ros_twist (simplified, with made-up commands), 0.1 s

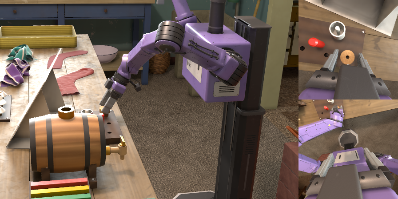R 291 -42 500, 0 0 -100, 0 -100 0, 94. L 506 11 68, 50 -1 -87, -1 -100 1, 62. Camera 777 1874 874, -22 -90 -38, -97 22 4

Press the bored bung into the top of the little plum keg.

right_twist: {linear: {x: 0.000, y: 0.000, z: 0.000}, angular: {x: 0.00, y: 0.00, z: 0.00}}
right_gripper: {position: 0.094}
left_twist: {linear: {x: 0.000, y: 0.000, z: 0.000}, angular: {x: 0.00, y: 0.00, z: 0.00}}
left_gripper: {position: 0.062}
